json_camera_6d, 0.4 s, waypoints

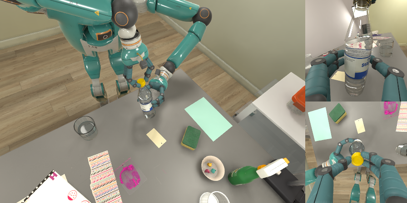R -41 -79 577, 14 63 76, -87 45 -22, 21, tips 0 -18 145, 12 19 146, -12 21 147. L -23 -1 674, -44 73 -53, -89 -27 37, 52, tips 0 37 145, 12 -31 146, -12 -32 146. Camera 690, 9 -54 -84
{"right": {"position": [-0.041, -0.079, 0.577], "rotation": [0.482, 0.628, -0.612, -0.865, 0.451, -0.220], "gripper": 0.021, "thumb": [0.000, -0.018, 0.145], "index": [0.012, 0.019, 0.146], "middle": [-0.012, 0.021, 0.147]}, "left": {"position": [-0.023, -0.001, 0.674], "rotation": [-0.129, -0.633, -0.763, -0.888, -0.269, 0.373], "gripper": 0.052, "thumb": [0.000, 0.037, 0.145], "index": [0.012, -0.031, 0.146], "middle": [-0.012, -0.032, 0.146]}}

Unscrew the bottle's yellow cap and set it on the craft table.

{"right": {"position": [-0.041, -0.081, 0.577], "rotation": [0.675, 0.500, -0.543, -0.725, 0.588, -0.358], "gripper": 0.006, "thumb": [0.000, 0.008, 0.132], "index": [0.012, -0.001, 0.139], "middle": [-0.012, -0.001, 0.138]}, "left": {"position": [-0.022, -0.002, 0.674], "rotation": [-0.127, -0.632, -0.764, -0.888, -0.270, 0.372], "gripper": 0.037, "thumb": [0.000, 0.019, 0.142], "index": [0.012, -0.018, 0.144], "middle": [-0.012, -0.018, 0.144]}}
